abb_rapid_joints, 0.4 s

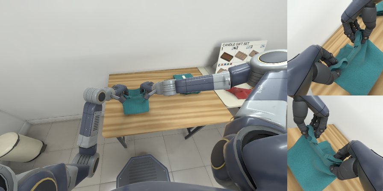R joints 41 97 -117 108 38 -29 78, 500 -64 932, 10 18 -98, 87 46 17, 1, tips 16 40 123, 20 56 126, 4 56 125, -13 50 122, -28 51 109. L joints 10 21 -24 108 22 -80 -4, 499 52 933, 11 -18 -98, -87 46 -18, 2, tips 17 -40 123, 22 -57 126, 4 -56 125, -13 -52 122, -28 -53 109. Torso joints 585. Base. Head -8 52. Camera 109 -11 1439, 61 -8 -79, -14 -99 0
T_ROB_R: MoveAbsJ [40.6,97.4,-116.6,107.9,38.4,-29.3,77.6], vmax, fine, tool0;
T_ROB_R: g_MoveTo 0.9;
T_ROB_R: Set_thumb [16.1,40.1,123.3];
T_ROB_R: Set_index [20.2,56.2,126.0];
T_ROB_R: Set_middle [3.9,55.7,125.1];
T_ROB_R: Set_ring [-12.9,49.8,122.1];
T_ROB_R: Set_little [-28.1,51.4,109.3];
T_ROB_L: MoveAbsJ [9.9,21.1,-24.4,108.1,21.8,-80.2,-3.7], vmax, fine, tool0;
T_ROB_L: g_MoveTo 1.9;
T_ROB_L: Set_thumb [16.6,-39.7,123.3];
T_ROB_L: Set_index [21.9,-56.9,125.6];
T_ROB_L: Set_middle [4.2,-56.3,125.0];
T_ROB_L: Set_ring [-13.0,-51.9,121.8];
T_ROB_L: Set_little [-27.6,-53.3,109.1];
Set_torso [584.8];
Set_base [0.0,0.0,0.0];
Set_head [-7.9,52.0];

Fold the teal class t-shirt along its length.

T_ROB_R: MoveAbsJ [39.3,98.8,-117.5,106.4,41.6,-28.0,76.7], vmax, fine, tool0;
T_ROB_R: g_MoveTo 0.0;
T_ROB_R: Set_thumb [17.4,54.3,117.9];
T_ROB_R: Set_index [20.1,45.3,121.7];
T_ROB_R: Set_middle [4.5,50.4,122.9];
T_ROB_R: Set_ring [-12.8,50.2,121.9];
T_ROB_R: Set_little [-28.0,51.3,109.3];
T_ROB_L: MoveAbsJ [9.7,22.5,-24.2,106.4,22.3,-80.8,-3.4], vmax, fine, tool0;
T_ROB_L: g_MoveTo 0.0;
T_ROB_L: Set_thumb [16.7,-54.0,117.9];
T_ROB_L: Set_index [20.7,-46.2,121.6];
T_ROB_L: Set_middle [4.4,-51.8,123.1];
T_ROB_L: Set_ring [-12.9,-52.2,121.6];
T_ROB_L: Set_little [-27.5,-53.3,109.1];
Set_base [-0.1,0.0,0.0];
